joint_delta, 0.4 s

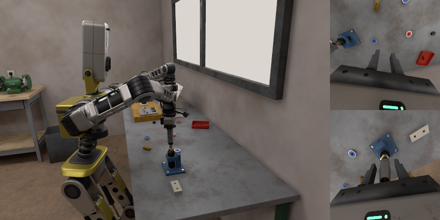R joints 117 3 -116 93 -62 67 -102, 393 39 180, 0 0 -100, 0 -100 0, 50. L joints 104 67 -80 113 104 -108 -144, 375 294 287, 1 0 -100, 23 97 0, 30. Torso joints 411. Base. Camera 504 -1006 662, -12 95 -30, 99 11 -5

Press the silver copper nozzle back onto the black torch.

R515507517496514523494500 B500500500
